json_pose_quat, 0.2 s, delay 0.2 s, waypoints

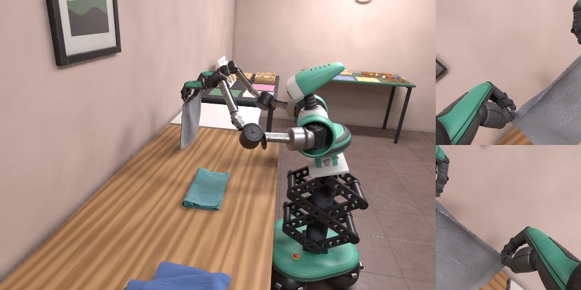R 726 -144 1114, 44 8 -89, 88 15 45, 0, tips 15 39 125, 23 51 126, 7 51 125, -10 43 56, -22 41 51. L 732 104 1113, 43 -7 -90, -89 16 -43, 0, tips 13 -38 125, 24 -53 126, 4 -52 126, -10 -43 56, -22 -42 51. Base. Camera 261 1647 1540, 18 -90 -39, -98 -21 3
{"right": {"position": [0.726, -0.144, 1.114], "rotation": [0.146, 0.626, 0.745, 0.177], "gripper": 0.000, "thumb": [0.015, 0.039, 0.125], "index": [0.023, 0.051, 0.126], "middle": [0.007, 0.051, 0.125], "ring": [-0.010, 0.043, 0.056], "little": [-0.022, 0.041, 0.051]}, "left": {"position": [0.732, 0.104, 1.113], "rotation": [0.146, -0.626, 0.748, -0.167], "gripper": 0.000, "thumb": [0.013, -0.038, 0.125], "index": [0.024, -0.053, 0.126], "middle": [0.004, -0.052, 0.126], "ring": [-0.010, -0.043, 0.056], "little": [-0.022, -0.042, 0.051]}, "base": [0.000, 0.000, 0.000]}

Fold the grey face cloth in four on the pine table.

{"right": {"position": [0.725, -0.144, 1.114], "rotation": [0.143, 0.628, 0.745, 0.174], "thumb": [0.018, 0.063, 0.116], "index": [0.021, 0.040, 0.121], "middle": [0.006, 0.042, 0.120], "little": [-0.021, 0.041, 0.052]}, "left": {"thumb": [0.017, -0.063, 0.115], "index": [0.021, -0.041, 0.121], "middle": [0.005, -0.040, 0.120], "ring": [-0.011, -0.043, 0.055], "little": [-0.021, -0.041, 0.051]}}
